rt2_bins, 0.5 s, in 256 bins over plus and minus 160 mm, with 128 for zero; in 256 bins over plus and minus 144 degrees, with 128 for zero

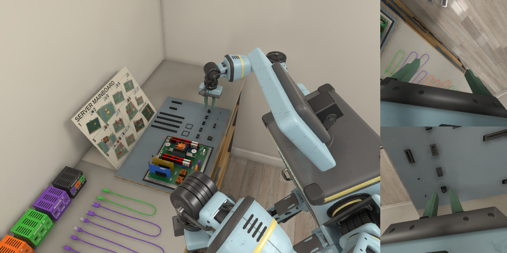R 278 -591 60, 0 0 -100, 87 -49 0, 27. L 525 199 299, 0 0 -100, 0 100 0, 110. Base. Camera 585 462 947, -14 -71 -69, -98 18 0

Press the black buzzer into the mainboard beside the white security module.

0 127 127 119 128 128 128 193 128 128 128 128 128 128 0 128 128 128
